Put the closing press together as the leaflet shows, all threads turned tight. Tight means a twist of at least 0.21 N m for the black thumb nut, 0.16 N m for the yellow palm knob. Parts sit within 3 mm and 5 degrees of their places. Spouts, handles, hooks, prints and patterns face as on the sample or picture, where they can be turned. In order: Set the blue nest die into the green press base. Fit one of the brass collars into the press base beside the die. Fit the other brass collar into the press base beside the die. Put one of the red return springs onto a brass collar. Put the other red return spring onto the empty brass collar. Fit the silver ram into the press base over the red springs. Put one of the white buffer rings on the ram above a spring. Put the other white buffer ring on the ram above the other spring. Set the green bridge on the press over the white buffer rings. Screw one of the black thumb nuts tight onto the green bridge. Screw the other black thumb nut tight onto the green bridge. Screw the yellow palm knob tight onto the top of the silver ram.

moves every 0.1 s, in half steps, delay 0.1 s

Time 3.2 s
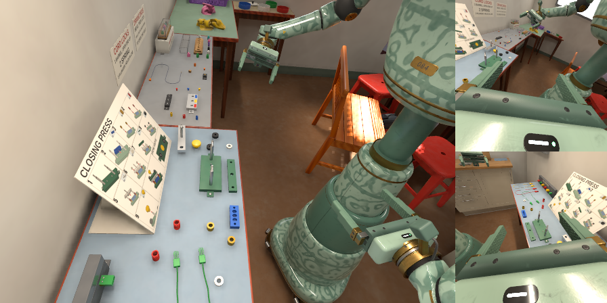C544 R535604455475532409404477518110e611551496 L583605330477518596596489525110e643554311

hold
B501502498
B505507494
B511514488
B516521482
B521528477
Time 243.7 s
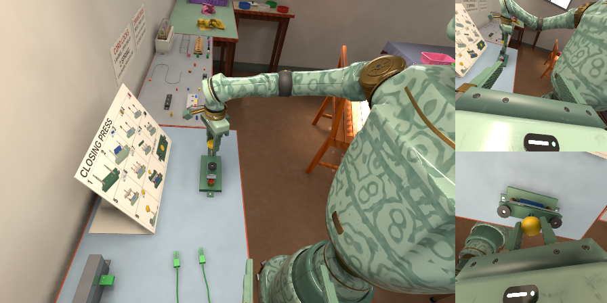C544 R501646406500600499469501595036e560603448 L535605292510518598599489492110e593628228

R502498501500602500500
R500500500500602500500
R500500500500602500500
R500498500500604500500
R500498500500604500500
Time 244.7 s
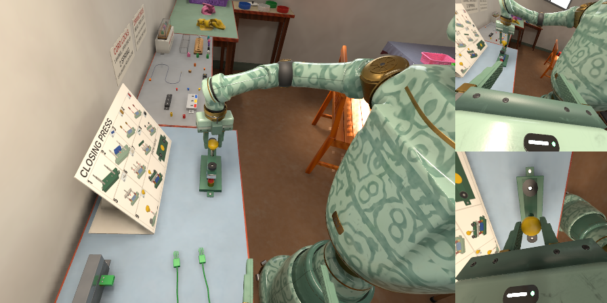C544 R501646406500600499600500504036e559596451 L535605292510518598599489492110e593628227

R500500500500602500500
R500500500499598502500
R500500500499576502500
R500498500500550500500
R500498500500536500500
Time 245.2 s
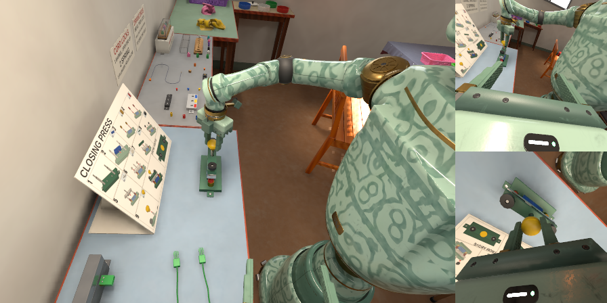C544 R501646406500600499573499431036e558593452 L535605292510518598599490492110e593628227

R500498500500534500500
R500498500500534500500
R500498500500534500500
R500500500500534500500
R500500500500534500500
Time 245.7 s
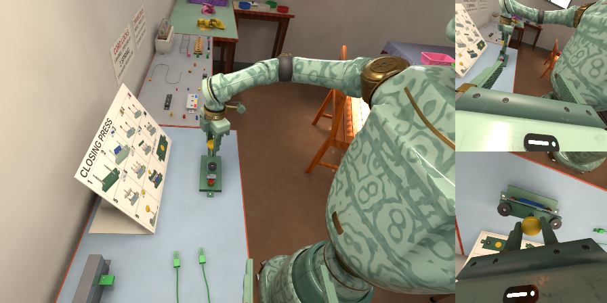C544 R501646406500600499548499412036e558592452 L535605292510518598599489492110e593628227

R500500500500534500500
R500500500499534502500
R500500500499536502500
R500500500500534500500
R500500500500496500500
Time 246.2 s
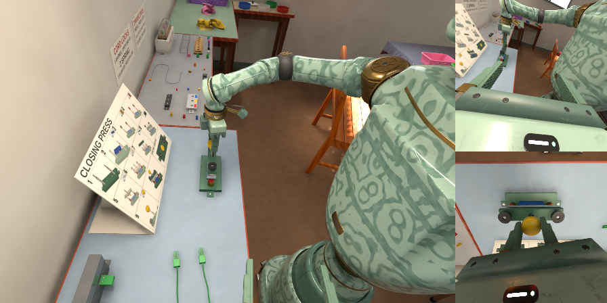C544 R501646406500600499520499402036e558591452 L535605292510518598599489492110e593628227

hold
hold
hold
hold
R500500500500508500500
R500500500500518500500
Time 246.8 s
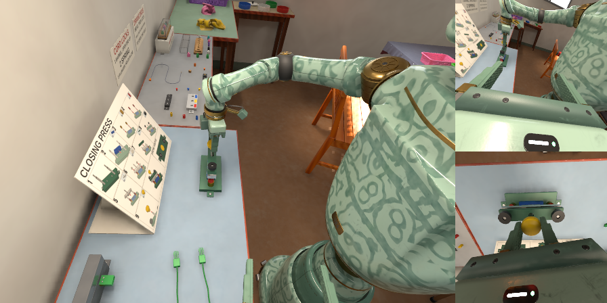C544 R501646406500600499522499402036e558591452 L535605292510518598599489492110e593628227

R500500500500524500500
R500500500500526500500
R500500500500518500500
hold
hold
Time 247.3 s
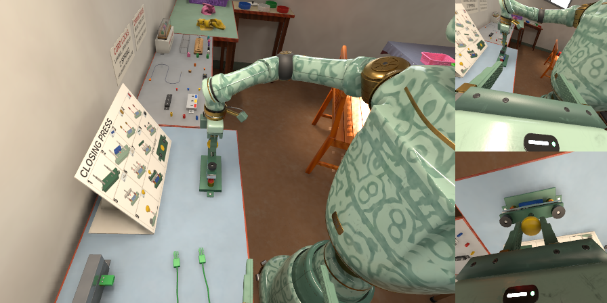C544 R501646406500600499508499400036e558590452 L535605292510518598599489492110e593628227

R500500500500502500511
hold
hold
hold
R502496501
R502488501
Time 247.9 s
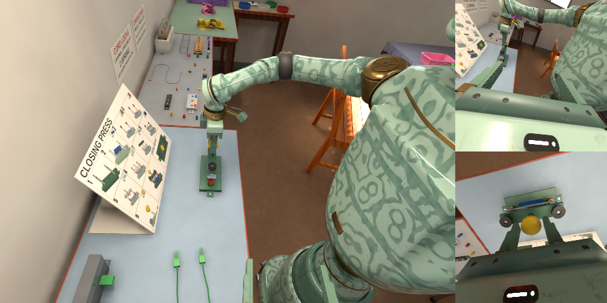C544 R501646406500600499507499400047e558590452 L535605292510518598599489492110e593628227

R502476501500502500533
R507452500
R519434500
R539432502
R558446502
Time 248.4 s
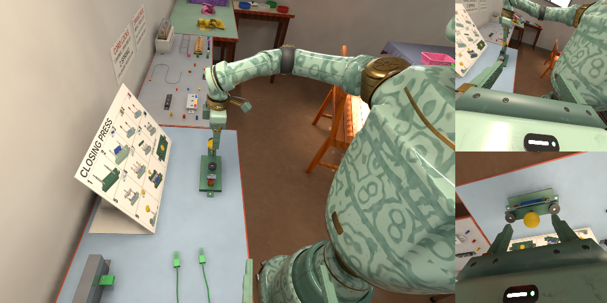C544 R505634406500600499506499400080e559584456 L535605292510517598599489492110e593628227

R554464501
R539480502
R521492501
hold
hold
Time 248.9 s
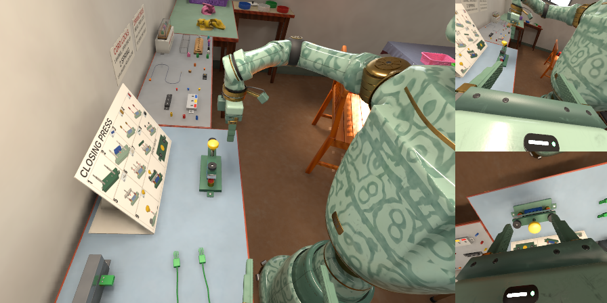C544 R514629406500600499506499400080e564580460 L535605292510518598599489492110e593628227

hold
hold
hold
hold
hold
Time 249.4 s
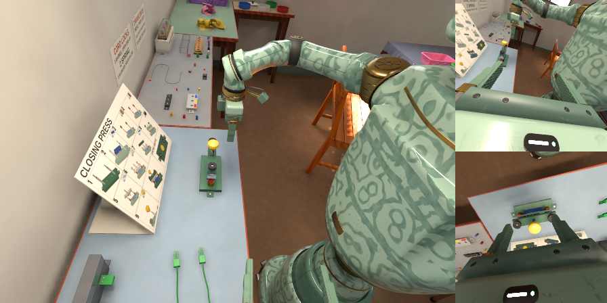C544 R514629406500600499506499400080e563580460 L535605292510518598599489492110e593628227

hold
hold
hold
hold
hold
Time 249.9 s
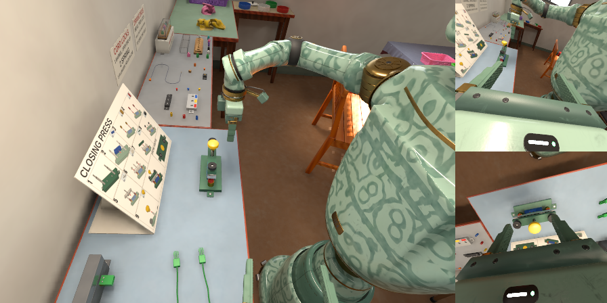C544 R514629406500600499506499400080e563580460 L535605292510518598599489492110e593628227

done
